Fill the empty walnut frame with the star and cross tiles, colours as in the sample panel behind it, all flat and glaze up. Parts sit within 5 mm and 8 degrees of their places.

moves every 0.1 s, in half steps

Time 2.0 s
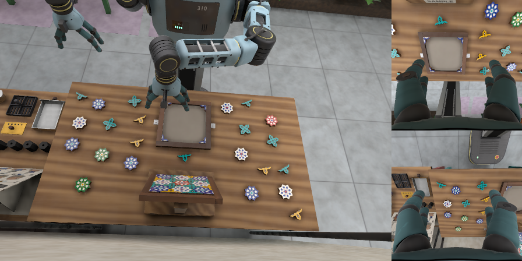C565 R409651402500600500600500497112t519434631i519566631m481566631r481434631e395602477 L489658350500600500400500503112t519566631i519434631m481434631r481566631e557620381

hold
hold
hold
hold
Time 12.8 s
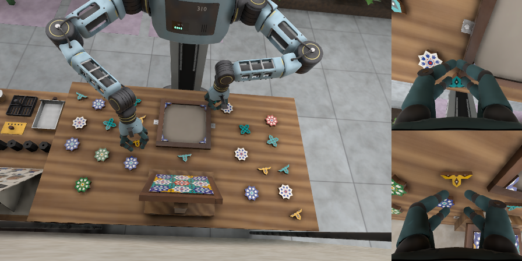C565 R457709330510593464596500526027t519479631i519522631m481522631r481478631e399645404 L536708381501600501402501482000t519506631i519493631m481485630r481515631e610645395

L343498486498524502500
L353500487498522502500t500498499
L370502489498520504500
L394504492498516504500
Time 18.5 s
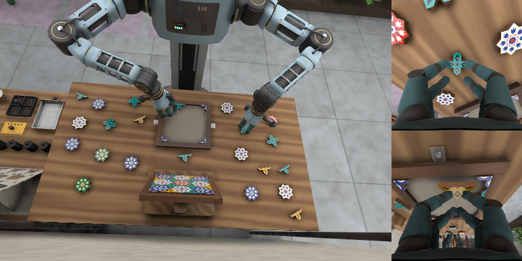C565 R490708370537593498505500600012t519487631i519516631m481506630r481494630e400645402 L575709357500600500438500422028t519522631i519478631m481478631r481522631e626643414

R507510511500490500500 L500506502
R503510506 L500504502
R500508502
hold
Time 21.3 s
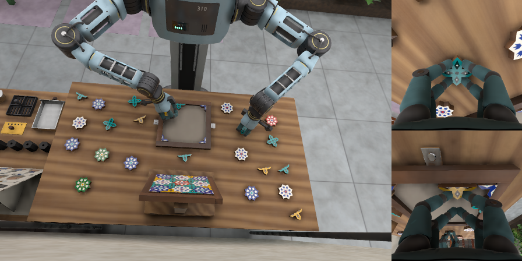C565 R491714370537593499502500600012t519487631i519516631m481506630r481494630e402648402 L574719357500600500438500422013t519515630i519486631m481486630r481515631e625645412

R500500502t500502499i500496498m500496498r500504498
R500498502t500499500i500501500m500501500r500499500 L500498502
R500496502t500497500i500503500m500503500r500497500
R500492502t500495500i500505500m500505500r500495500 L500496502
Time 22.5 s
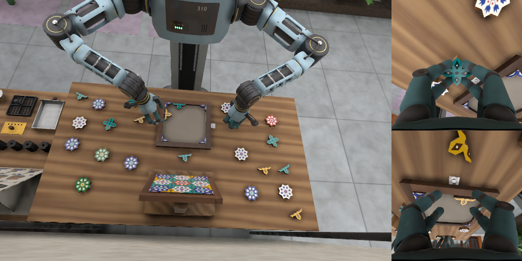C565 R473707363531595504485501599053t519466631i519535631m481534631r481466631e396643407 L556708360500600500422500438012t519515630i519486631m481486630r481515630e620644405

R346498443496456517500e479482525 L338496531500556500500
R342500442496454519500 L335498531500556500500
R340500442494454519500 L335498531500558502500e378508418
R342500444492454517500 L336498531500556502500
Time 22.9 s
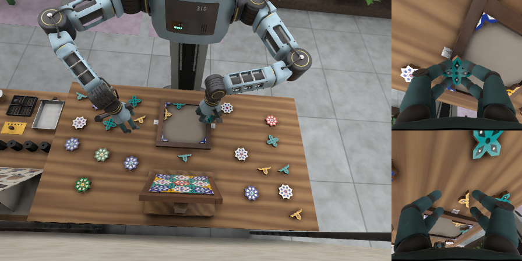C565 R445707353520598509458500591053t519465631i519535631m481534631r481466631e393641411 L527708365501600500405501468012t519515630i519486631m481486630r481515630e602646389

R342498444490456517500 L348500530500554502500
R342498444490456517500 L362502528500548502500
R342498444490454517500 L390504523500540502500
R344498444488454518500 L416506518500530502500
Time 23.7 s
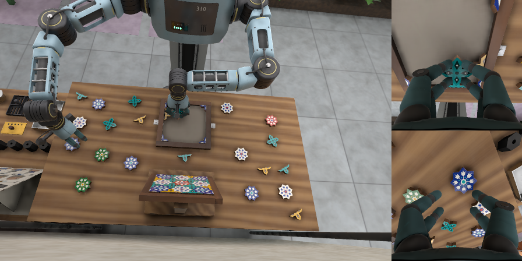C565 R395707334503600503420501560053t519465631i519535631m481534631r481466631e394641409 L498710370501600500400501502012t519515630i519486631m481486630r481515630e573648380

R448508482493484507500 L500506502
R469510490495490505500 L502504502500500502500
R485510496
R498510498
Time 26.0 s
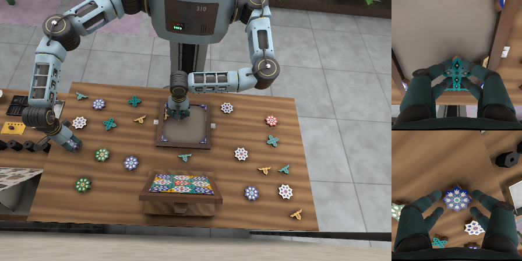C565 R390716332501600500417500555053t519465631i519535631m481534631r481466631e396644407 L498713370500600500400500502012t519515630i519486631m481486630r481515630e574649380

R502512504t500505500i500495500m500495500r500505500 L502516502
R502506504 L502512502
Rt500505500i500495500m500495500r500505500 L502510502
R502500502t500505500i500495500m500495500r500505500
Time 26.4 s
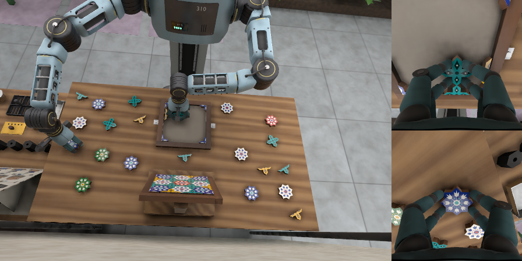C565 R390718332500600500417500555045t519470631i519531631m481530631r481470631e396645407 L498716370500600500400500502012t519515630i519486631m481486630r481515630e573651381

Rt500505500i500495500m500495500r500505500 Lt500493498i500512496m500511496r500488496
Rt500499500i500495500m500499500r500505500 Lt500498500i500504499m500504499r500496499
Rt500502499i500495499m500495499r500504499 Lt500501500i500499500m500499500r500501500
Rt500507498i500489497m500489497r500510497 L502496502t500503500i500497500m500497500r500503500
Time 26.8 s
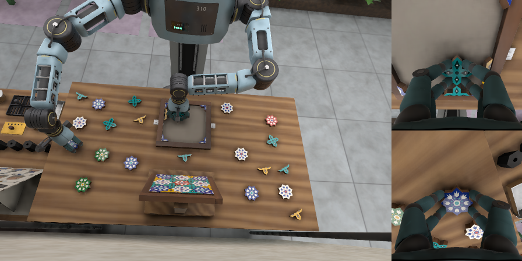C565 R390718332500600500417500555041t519471631i519529631m481529631r481472631e396645407 L498716370500600500400500502014t519516631i519485631m481485631r481516631e573651381

Rt500512497i500484495m500483495r500516495 L502492502t500503500i500497500m500497500r500503500
Ri500484496m500483496r500517496 L502482502
L504470504t500502500i500496500m500496500r500503500
L514458502500498500500t500502500i500496500r500503500
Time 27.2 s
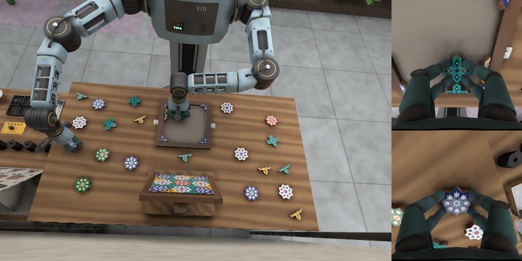C565 R390718332500600500417500555039t519473630i519528631m481528631r481473631e396645407 L498714370500600500400500502021t519519631i519482631m481482631r481519631e574650381

Rr500516496 L532448502500494500500t500502500m500497500
R502484504 L566440500500490500500t500502500r500502500
R504470504e498482498 L598436499500484500500
R515454508500498502500 L631452497500480500500m500499500
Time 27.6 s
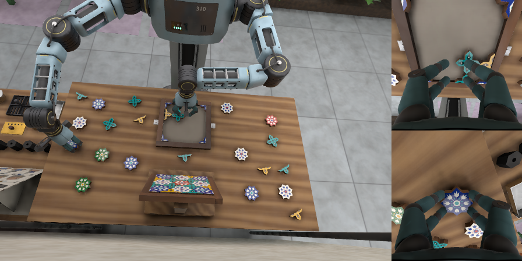C565 R390717332500600500417500555039t519473630i519528631m481528631r481473631e396644407 L507704370499600499400499497026t519521631i519479631m481479631r481521631e584645382

R532448516500496502500 L649474499502476498500
R564454533500490500500 L661492497502474498500
R596464545500484500500 L663500499502474498500
R624478560502480500500 L665500499502474498500
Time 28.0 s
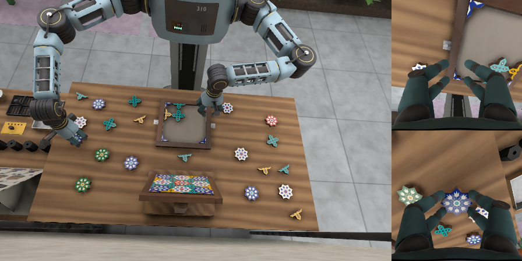C565 R399709336499600499414500551039t519473630i519528631m481528631r481473631e392640412 L534701369499600499402499482026t519521631i519479631m481478631r481521631e607643393

R645488568502478500500 L665500499502474498500
R655496573502476498500 L665500497502474498500
R660498576502474498500 L665502497502474498500
R660500576502474498500 L665502497502474498500
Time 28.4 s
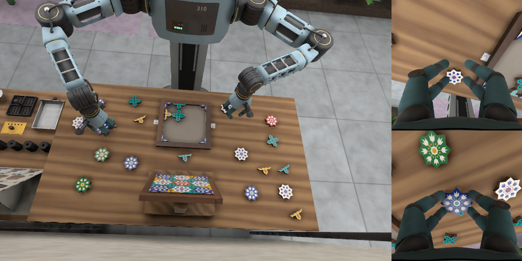C565 R425707348499600499408499538039t519473630i519528631m481528631r481473631e390639415 L562701368499600500406499467026t519521631i519479631m481478631r481521631e625641412

R660500576502474498500e519498470 L663500499500474498500
R660500576502474498500e529498456 L653500498500474498500
R658500576502474498500e542506445 L639502500500476498500
R658500576502474498500e555512435 L613504499500482498500
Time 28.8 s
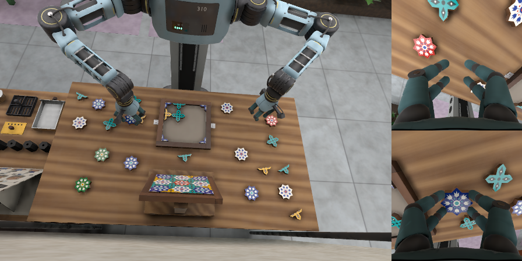C565 R452707361499600499403499523039t519473630i519528631m481528631r481473631e394640409 L589701368499600500412499453026t519521631i519479631m481478631r481521631e633638430

R656500575502476498500e568510428 L587508500500486498500
R647500569502476498500 L554510500
R632502563502478498500 L532510500500494498500
R607504552502482498500 L514510502
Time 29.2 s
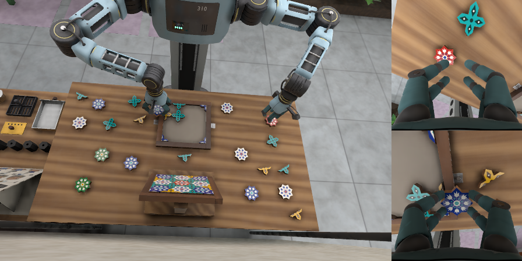C565 R478708373499600500400499509039t519473630i519528631m481528631r481473631e407641396 L601703367499600500415499447026t519521631i519479631m481478631r481521631e634637436

R581506541500488498500 L504508502
R554508528500492498500 L500506502
R530510517
R513510509
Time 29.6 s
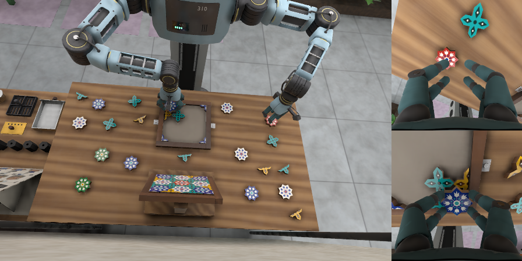C565 R490709378499600500400499503039t519473630i519528631m481528631r481473631e415643391 L602704367500600500415500447026t519521631i519479631m481478631r481521631e634637436

R504510504
hold
R500504502
R498502502
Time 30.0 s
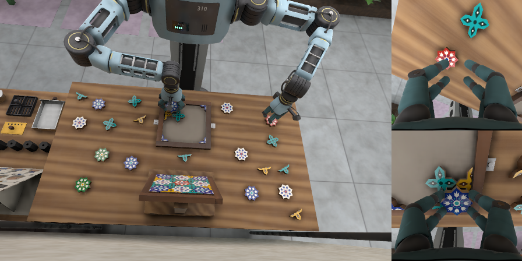C565 R491711378500600500400500503039t519473630i519528631m481528631r481473631e416644391 L602704367500600500415500447026t519521631i519479631m481478631r481521631e634637436

hold
hold
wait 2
L496498502
R496500502 L494498503
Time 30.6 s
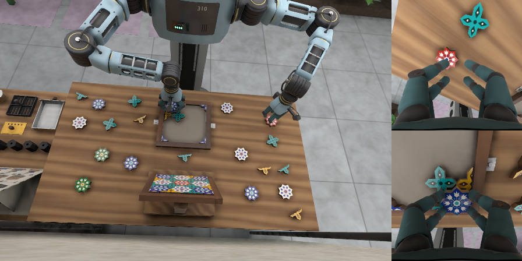C565 R490711378500600500400500503039t519473630i519528631m481528631r481473631e416644391 L602704367500600500415500447026t519521631i519479631m481478631r481521631e634637436

hold
hold
hold
R484494502 L484494502500496500500
R466488502 L466490502502492502500
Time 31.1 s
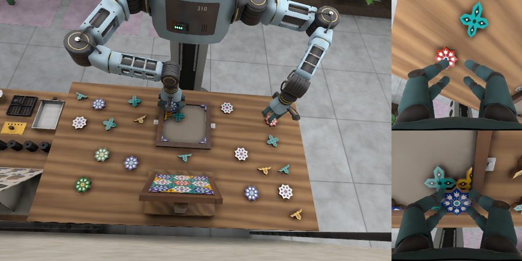C565 R490711379500600500400500503039t519473630i519528631m481528631r481473631e415644391 L601704367500600500416500446026t519521631i519479631m481478631r481521631e634638436

R432480502 L432488504504484502500
R400476504 L400488506504478504500
R370472505 L370490505507470505500
R354472507 L352490505507466505500e469506409
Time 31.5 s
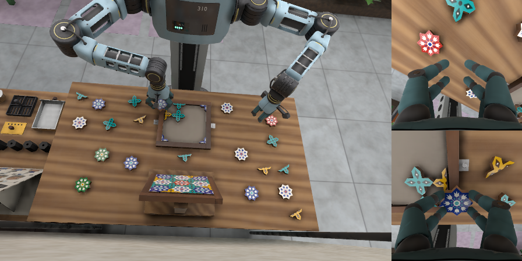C565 R475707379500600499400500503039t519473630i519528631m481528631r481473631e402641400 L586702368498600502423500436026t519521631i519479631m481478631r481521631e632639428

R366478508 L342494506507462507500
R392488505 L340498509507462507500
R430498504 L340502509507460509500
R460504503 L340504509507460511500
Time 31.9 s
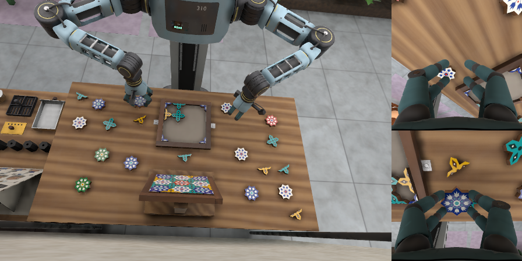C565 R455704379501600500400501503039t519473630i519528631m481528631r481473631e389639417 L558702369493600506439500420026t519521631i519479631m481478631r481521631e624641410

R480506502 L340504507505460511500
R492506501 L338504507505462511500
R498506502 L338502507503462512500e400516417
L338504509503462512500
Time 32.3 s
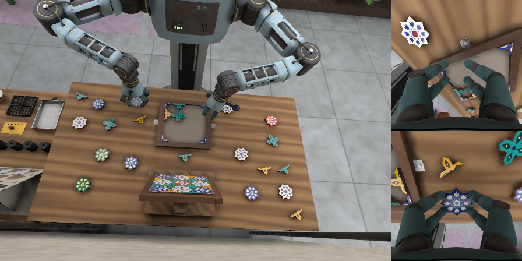C565 R452706379500600500400500503039t519473630i519528631m481528631r481473631e388639419 L529703369486599507460501408026t519521631i519479631m481478631r481521631e608645394

L340504509501460512500
L342504508501460512500
L350504507499462512500
L364504508499466512500
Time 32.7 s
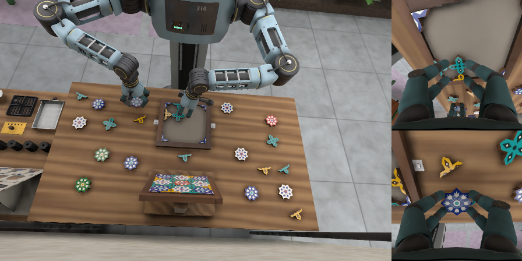C565 R452706379500600500400500503039t519473630i519528631m481528631r481473631e388639419 L502704371480598504482501402026t519521631i519479631m481478631r481521631e588648383

L390506507499474510500
L418506504499480508500
L448510502499486506500
L472510501
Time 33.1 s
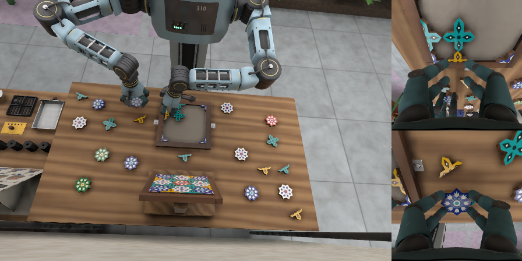C565 R452706379500600500400500503039t519473630i519528631m481528631r481473631e388639419 L485705371476597502496501400026t519521631i519479631m481478631r481521631e574650381

L488512501
L498510500498498502500
hold
L502504500
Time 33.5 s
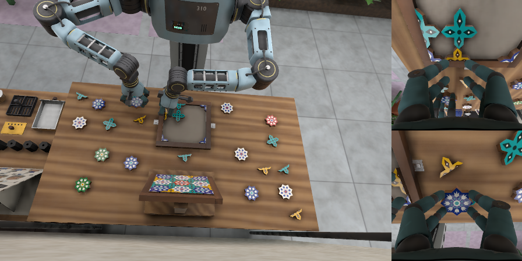C565 R452706379500600500400500503039t519473630i519528631m481528631r481473631e388639419 L483707371474597501498500400026t519521631i519479631m481478631r481521631e573651381

hold
hold
R502498502500498500500
hold
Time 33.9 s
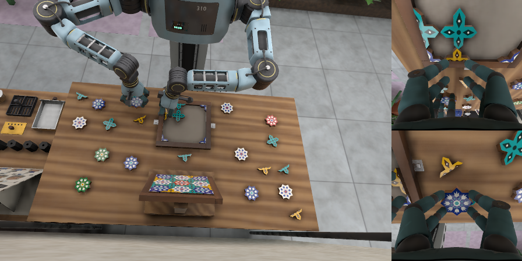C565 R452706379500600500400500503039t519473630i519528631m481528631r481473631e388639419 L483707371474597500498500400026t519521631i519479631m481478631r481521631e573651381

hold
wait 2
L504498504
R504498502
hold
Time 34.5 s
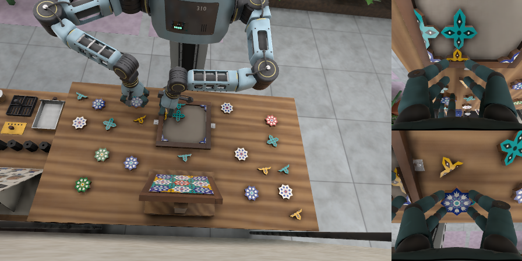C565 R452706379500600500400500502039t519473630i519528631m481528631r481473631e388639418 L483707371474597500498500400026t519521631i519479631m481478631r481521631e573651381

L504500502
hold
hold
hold
L502516500
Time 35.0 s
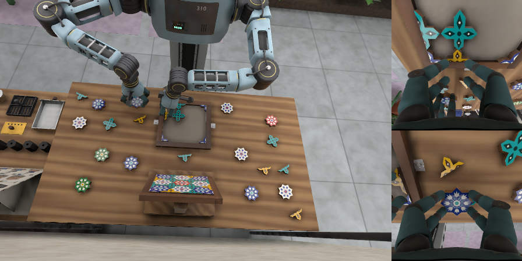C565 R452706379500600500400500502039t519473630i519528631m481528631r481473631e388639418 L483707371474597500498500400026t519521631i519479631m481478631r481521631e574651381

L502532500
L502540500
L502536502t500496500i500505500m500505500r500495500
L500524502
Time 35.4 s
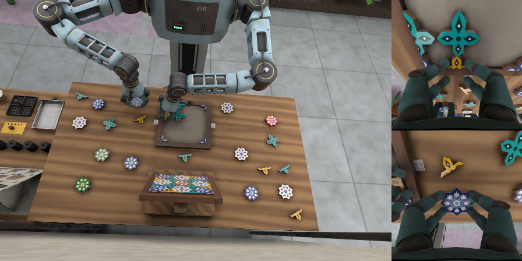C565 R452706379500600500400500502039t519473630i519528631m481528631r481473631e388639418 L483714371474597501498500400023t519520631i519481631m481480631r481520631e573654382

L502514502t500496500i500505500r500495500
L502508502t500496500i500505500m500505500r500495500
Lt500496500i500505500m500505500r500495500
Lt500496500i500505500r500495500
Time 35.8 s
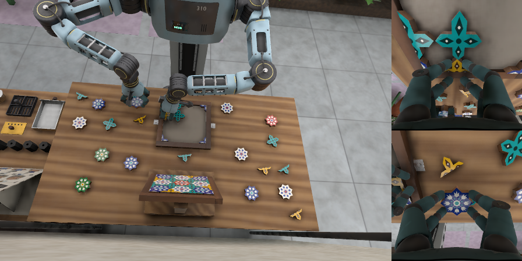C565 R452706379500600500400500502039t519473630i519528631m481528631r481473631e388639418 L483715371474597500498500400015t519516631i519485631m481486631r481514631e573655382

Lt500501500i500500499m500505500r500495500
Li500500499m500505500r500495500
Lm500505500r500495500
Lm500505500r500495500
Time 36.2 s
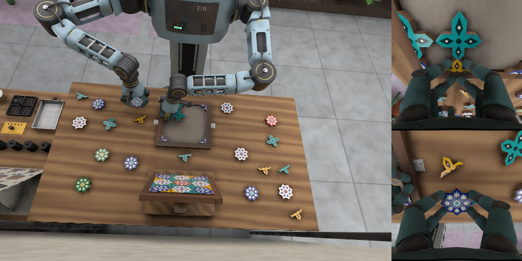C565 R452706379500600500400500502039t519473630i519528631m481528631r481473631e388639418 L483715371474597500498500400017t519517631i519484631m481491631r481508631e573655382

Lm500505500r500495500
Lt500499499i500502499m500502499r500498499
Lt500494498i500508497m500507496r500493496
L500498502t500490497i500514495m500513493r500487493
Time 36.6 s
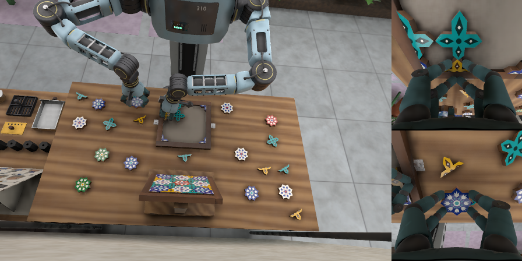C565 R452706379500600500400500502039t519473630i519528631m481528631r481473631e388639418 L483715371474597500498500400014t519516630i519486630m481494630r481506630e573655382

Lt500490496i500516494m500514492r500485492
L498498500m500514493
Rt500509498m500483495r500517495 L498498500
L498498500t500491497
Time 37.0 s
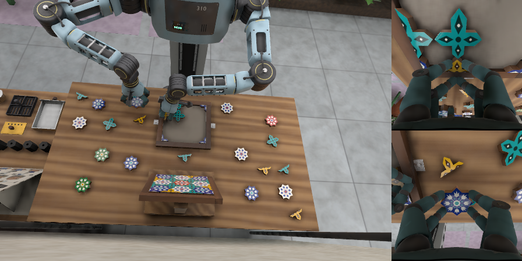C565 R452706379500600500400500502039t519473630i519528631m481528631r481473631e388639418 L483715371474597500498500400012t519515630i519486630m481494630r481505630e573655382

L498500500
hold
Lt500493498i500512496m500510495r500489495
L502498502t500498499i500504498m500504498r500496498
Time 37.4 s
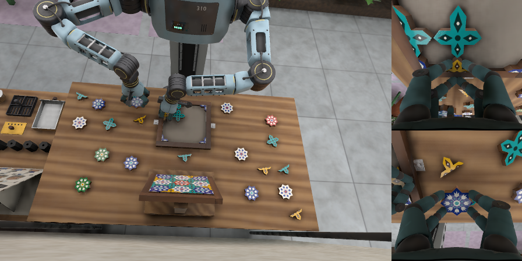C565 R452706379500600500400500502039t519472630i519528631m481528631r481473631e388639418 L482715370474597500498500400013t519515630i519486631m481494630r481505630e572655382

Lt500501500i500499500m500499500r500501500
Lt500503500i500497500m500497500r500503500
L502498502t500505500i500495500m500495500r500505500
Lt500507500i500493500m500489500r500512500
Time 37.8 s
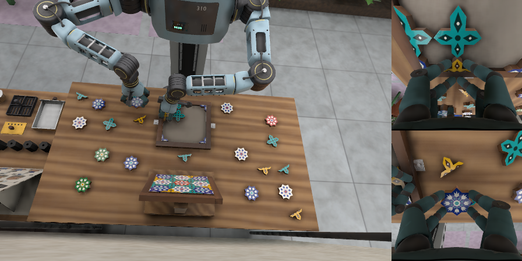C565 R452706379500600500400500502039t519472630i519528631m481528631r481473631e388639418 L483715370474597500498500400021t519519630i519482631m481490630r481509630e572655382

Lt500504500i500496500m500489500r500512500
Lt500500501m500491501r500509501
hold
L502496502
